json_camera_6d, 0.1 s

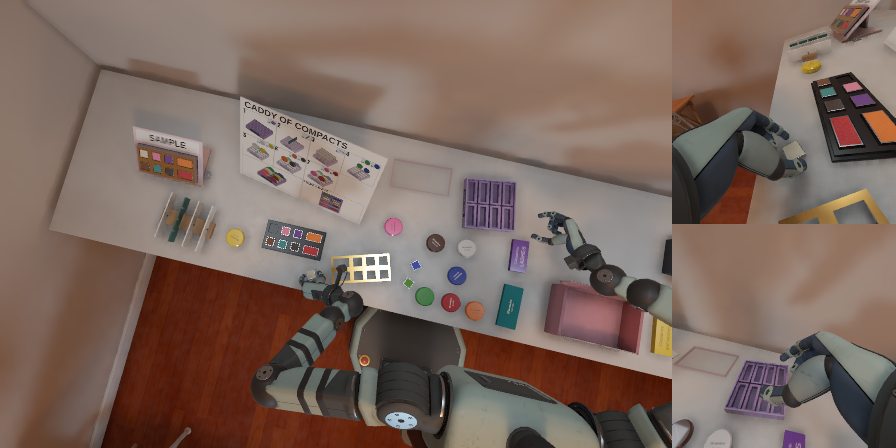R 524 6 1008, -62 -15 77, 37 -92 13, 28, tips 13 11 104, 13 68 105, 5 36 63, -8 34 55. L -76 158 1208, -11 -38 92, 98 -21 2, 22, tips 12 -15 105, 13 -63 106, 5 -36 62, -8 -34 55. Base. Camera 1239, -1 -12 -99
{"right": {"position": [0.524, 0.006, 1.008], "rotation": [-0.692, -0.368, -0.621, 0.375, -0.918, 0.126], "gripper": 0.028, "thumb": [0.013, 0.011, 0.104], "index": [0.013, 0.068, 0.105], "middle": [0.005, 0.036, 0.063], "ring": [-0.008, 0.034, 0.055]}, "left": {"position": [-0.076, 0.158, 1.208], "rotation": [-0.185, -0.901, -0.393, 0.977, -0.211, 0.025], "gripper": 0.022, "thumb": [0.012, -0.015, 0.105], "index": [0.013, -0.063, 0.106], "middle": [0.005, -0.036, 0.062], "ring": [-0.008, -0.034, 0.055]}, "base": [0.000, 0.000, 0.000]}

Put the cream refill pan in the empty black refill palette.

{"right": {"position": [0.524, 0.005, 1.008], "rotation": [-0.691, -0.368, -0.622, 0.375, -0.918, 0.127], "gripper": 0.028, "thumb": [0.013, 0.011, 0.104], "index": [0.013, 0.067, 0.105], "middle": [0.005, 0.036, 0.063], "ring": [-0.008, 0.034, 0.055]}, "left": {"position": [-0.078, 0.159, 1.216], "rotation": [-0.188, -0.900, -0.393, 0.976, -0.214, 0.024], "gripper": 0.019, "thumb": [0.012, -0.018, 0.105], "index": [0.013, -0.061, 0.105], "middle": [0.005, -0.036, 0.062], "ring": [-0.008, -0.034, 0.055]}, "base": [0.000, 0.000, 0.000]}
